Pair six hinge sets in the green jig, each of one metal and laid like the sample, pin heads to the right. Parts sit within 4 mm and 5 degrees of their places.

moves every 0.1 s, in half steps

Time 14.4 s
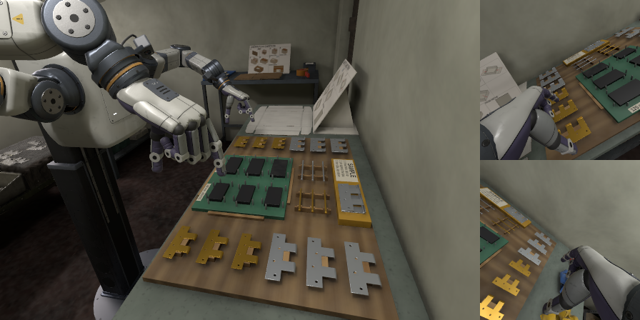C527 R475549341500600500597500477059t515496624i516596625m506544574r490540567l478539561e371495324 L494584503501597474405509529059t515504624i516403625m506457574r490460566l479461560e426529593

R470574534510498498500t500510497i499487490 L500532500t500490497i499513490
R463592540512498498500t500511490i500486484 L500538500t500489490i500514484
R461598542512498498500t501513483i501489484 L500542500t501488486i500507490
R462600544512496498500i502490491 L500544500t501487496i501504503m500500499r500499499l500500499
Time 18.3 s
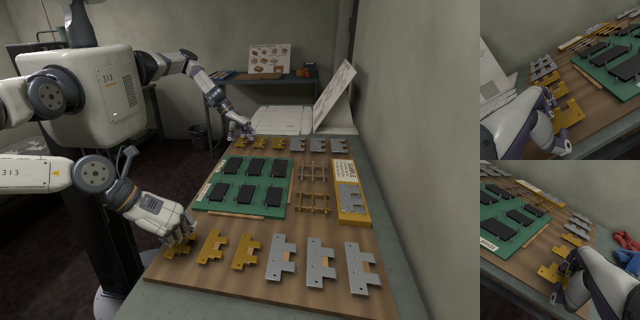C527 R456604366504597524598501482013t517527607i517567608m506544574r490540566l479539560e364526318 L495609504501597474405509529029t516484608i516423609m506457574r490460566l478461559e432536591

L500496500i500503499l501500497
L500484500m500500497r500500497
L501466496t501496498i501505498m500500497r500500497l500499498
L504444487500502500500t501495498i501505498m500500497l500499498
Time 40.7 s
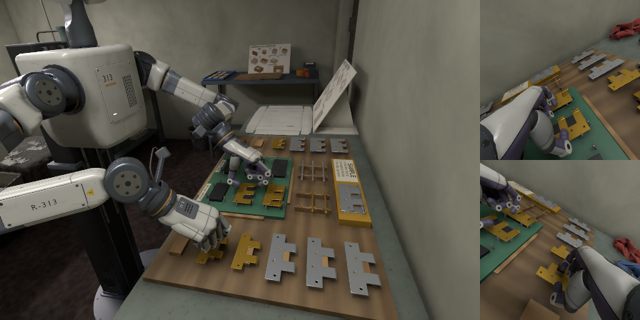C527 R474604361504597524598500482013t517527607i517567608m506543574r490540566l479539559e372555320 L501600404504596474405511529032t516485608i515420609m506456573r490459563l478460557e480572506

L592492472500500502500r500500502e513472473
L598498471r500500502l500500502
L600500470
L602500470500500500500
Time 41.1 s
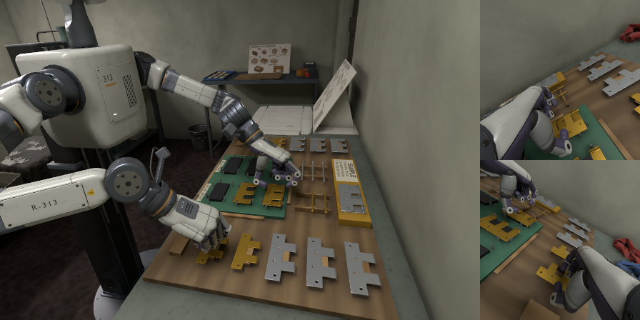C527 R474604361504597524598500482013t517527607i517567608m506543574r490540566l479539559e372555320 L519599398502597474405510529032t516485608i515420609m506457574r490459566l479461559e482567500

L598502469
L590508470500500500500
L571516478e499478455
L544524487500500500500
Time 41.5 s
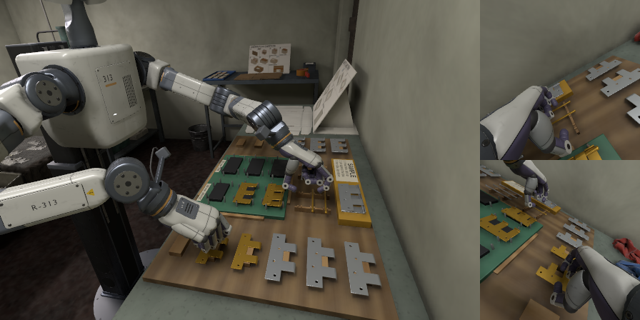C527 R474604360504597524598500482013t517527607i517567608m506543574r490540566l479539559e372555320 L537600392501597475405509529032t516485608i515420609m506457574r490459566l478460560e482562490

L520524496
L506514499
hold
hold
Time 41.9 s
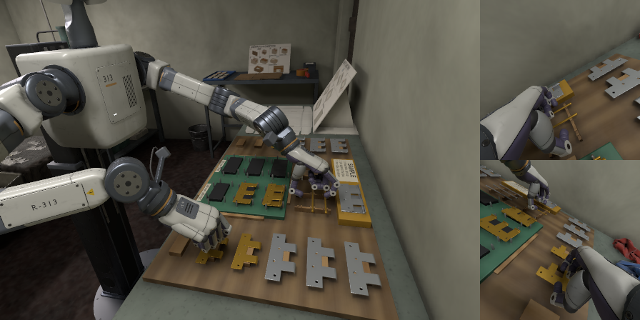C527 R474603361504597524598500482013t517527607i517567608m506543574r490540566l479539559e372555320 L539603392501597475405509529032t516485608i515420609m506457574r490459566l478460560e481562488

hold
hold
L500504500t500496498i501506498
L498506500498498500500t502488498i502512498
L498508500t501489499
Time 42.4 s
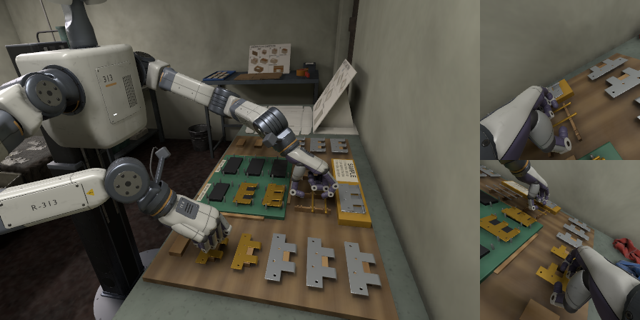C527 R474604361504597524598500482013t517527607i517567608m506543574r490540566l479539559e372555320 L539604392501597474405509529021t517479607i517428608m506457574r490459566l478460560e481562488

L500508500t501489499i501512500
L500510500i501511501
L500512500i500505500
L500516500t501495500i501505500
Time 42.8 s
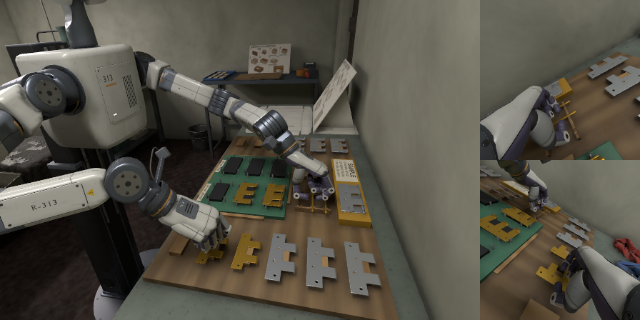C527 R474604361504597524598500482013t517527607i517567608m506543574r490540566l479539559e372555320 L539606392501596474405509528007t517470606i518438608m506457574r490459566l478460560e481563488

L500516500t500496500i500501499
L500516500t500503500i501505499r500500499l500500499
L500512500t500501500i500502500r500501500l500501500
L500508500t500499500i500501500
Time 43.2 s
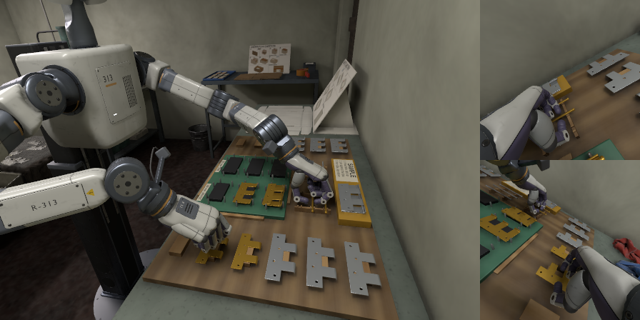C527 R474604361504597524598500482013t517527607i517567608m506543574r490540566l479539559e372555320 L539609392501597474405509528005t518469606i518442608m506457574r490460566l478461559e480565488

Lt500497499i500501499l501500500
Lt500496500i500499500
Lt500499499i500502499r500499500
Lt500498501i500500501
Lt500499499i500502499
Lt500496501i500504501
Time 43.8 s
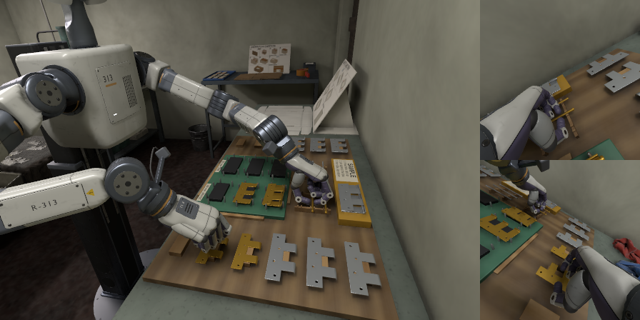C527 R474604361504597524598500482013t517527607i517567608m506543574r490540566l479539559e372555320 L539609392501597474405509528001t518465606i518442608m506457574r490460566l479461559e480565488

hold
Lt500497501i501504501
Lt500498500i501504499
Lt500497499i500501499
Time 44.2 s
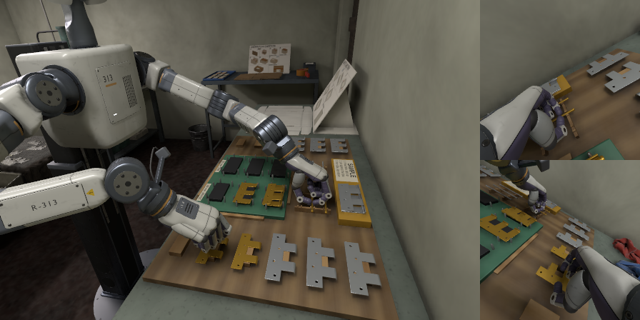C527 R474604361504597524598500482013t517527607i517567608m506543574r490540566l479539559e372555320 L539609392501596474405509528000t518462607i519446609m506457574r490460566l479461559e480565488

L500496500t500496499
L500486500t500500499i500502499
L496466501t501498498i501505498m500500499r500500499l500500499
L492446502t501497498i501507497m500500497r500500497l500500497
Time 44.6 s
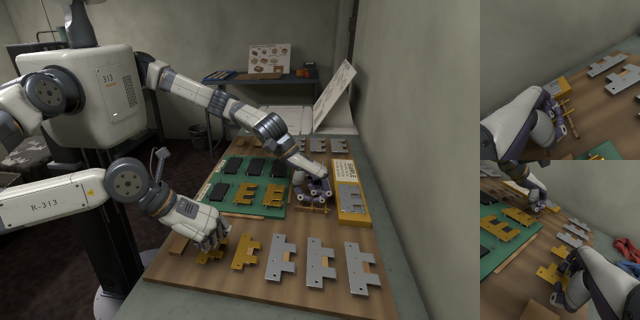C527 R474604361504597524598500482013t517527607i517567608m506543574r490540566l479539559e372555320 L539607392501596474405509528000t517461606i519446608m506457574r490460566l479461559e481564488

L473440505t501496497i501505497m500500497
L443450513502502502500t500495497m500500497r500500497e511490535
L416470518m500500497r499500497l501500498e508502543
L404486521m500500497l501499498
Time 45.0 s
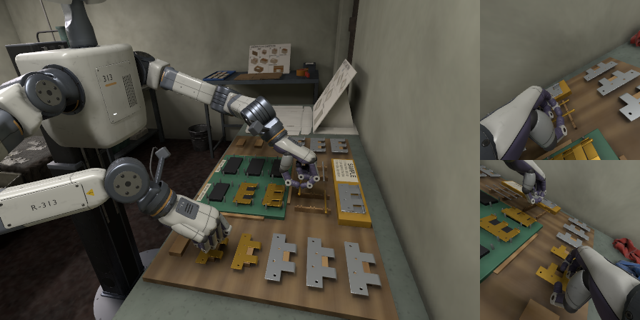C527 R474603360504597524598500482013t517527607i517567608m506543574r490540566l479539559e372555320 L529596394501597474405509529000t518462606i519447608m506457570r490460562l479461556e483562494

L400500521500502502500m500500497r500500497l500499498
R500500500 L400502521
L402504519m500500497r500499497l500500498
L408508518500502502500e492522520
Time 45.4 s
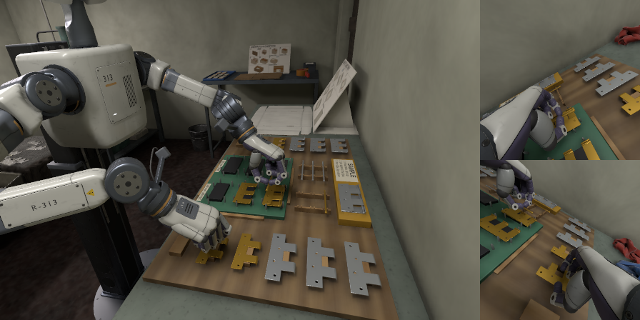C527 R474604361504597524598500482013t517527607i517567608m506543574r490540566l479539559e372555320 L510596398501597474405509530000t518462606i519447608m506457566r490459559l479460554e481568501

L425518514m500500497r500499498l500499498e493518516
L457526508
L480526504m500499498r500499498
hold
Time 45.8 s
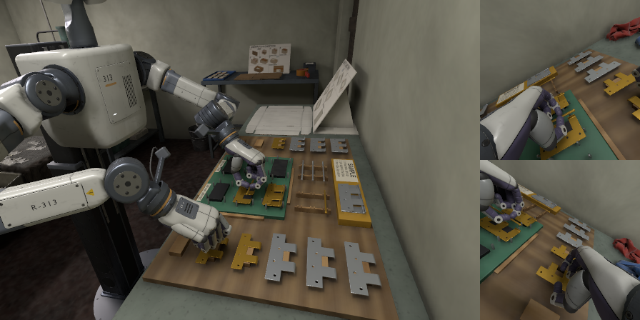C527 R474604361504597524598500482013t517527607i517567608m506543574r490540566l479539559e372555320 L500600400500597474405508530000t518462606i519447608m506457564r490459557l478459552e480571503

L500504500500500502500
hold
hold
R500510500 L494516501
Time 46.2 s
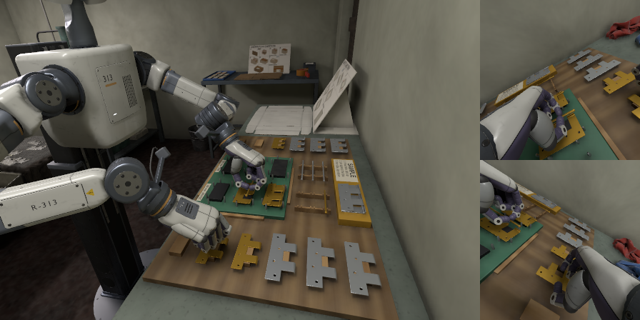C527 R474604361504597524598500482013t517527607i517567608m506543574r490540566l479539559e372555320 L499601401499597475405507530000t518461606i519447608m506456563r490458556l478459552e480571503

R500518500 L491532504
R500524500 L491536504
R500522500 L496524501
R500520500 L510512498
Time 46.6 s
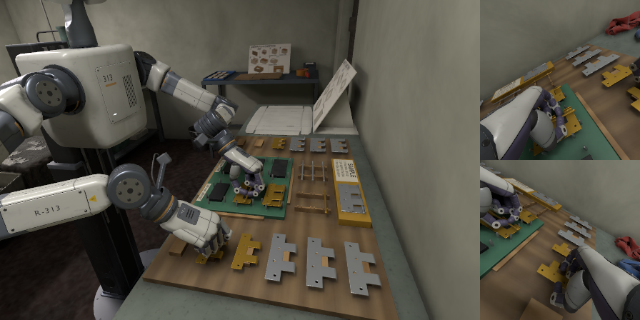C527 R474607361504597524598500482013t517527607i517567608m506543574r490540566l479539559e371557321 L498606401499597475405507530000t518461606i519447608m506456563r490458556l478459552e478574504

R500516500 L518506497
L516500497
hold
hold
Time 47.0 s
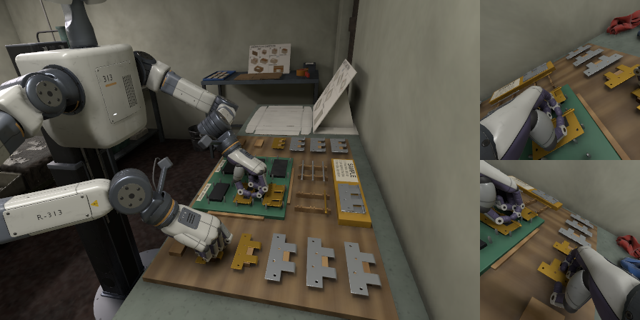C527 R474609361504597524598500482013t517527607i517567608m506543574r490540566l479539559e371558321 L500607400499597475405507530000t518462606i519447608m506456563r490458556l478459552e478574503

L500500500
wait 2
Rt501505500i501495500 Lt500496498i500503498m500499500r500499500l500500499
Rt501503499i501498499 Lt500499499i500501499m500499500l500500499
Rt501505498i501495498m500501498r500500498l500500498 Lt500501500i500499500m500501500r500501500l500500501
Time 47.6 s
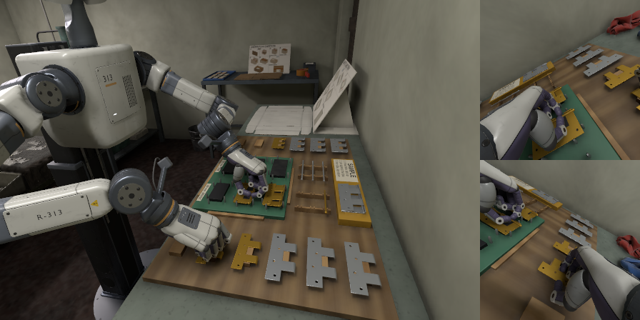C527 R474609361504597524598500482008t518530606i518564607m506543574r490540566l479539559e371558321 L500607400499597475405507530000t518462606i519447608m506455563r490457556l478459551e478574503

Rt501507497i501494497m500500497r500500497 Lt500504500i500497500m500501500r500501500l500500501
Rm500500497l501500497 Lt500506501i500495500
Rm500500497r500500497 Lt500505500i499493500m500501505r500500503l501501503
Rt500507497i501493497m500500497r500500497l501500498 Lt500502500i499495500m500501508r500501504l500501503
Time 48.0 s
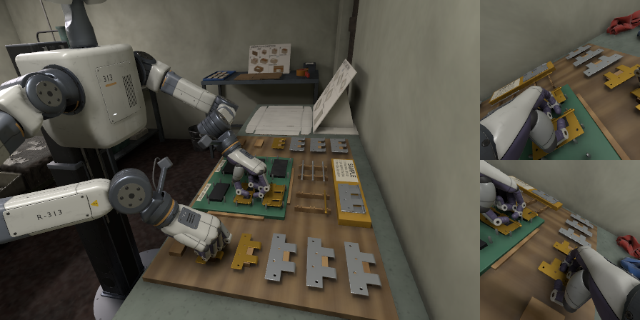C527 R474609361504597524598500482008t518531606i518564607m506543570r491540562l479540556e371558321 L500607400499597475405507530003t517467606i518441608m506457565r490459558l478459553e478574503

Ri501492497m500500497l500500498 Lm500500509r500501507l500501504
Rm500500497r499500497l500500498 Ll500500503
Lm500500502r500500504l500500503
Rm500500497r500501497l500500498 Lm500500502
Lr500500502l501501503
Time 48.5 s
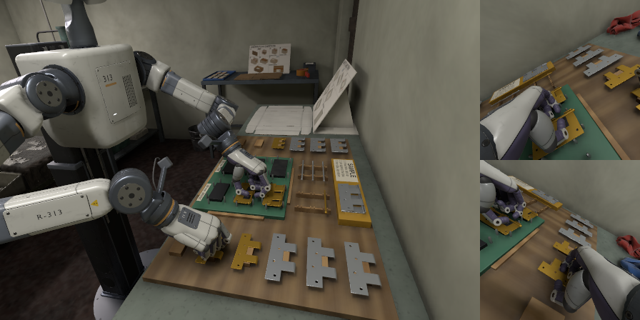C527 R474609361504597524598500482008t518530606i518564608m506543565r490541558l479540553e371558321 L500607400499597475405507530004t517467606i518439608m506457573r491459564l478460558e478574504

L500498500
R500494500m500501498r499501498l500501498 L500488500
R500484500 L501476504
R500466502 L507464523
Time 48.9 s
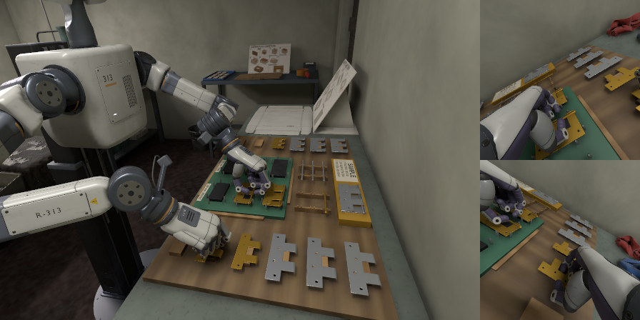C527 R474607361504597524598500482009t518530606i518564608m506544563r490542556l478541551e371558321 L500604401499597475405507530004t517467606i518439608m506457574r491459566l479461560e479573503

R501454506r500502499l500501499 L515460548e514478542
R508446521 L525470577e512480573
R515448538500498498500 L532486600e502486595
R521464555 L536498611e493490609
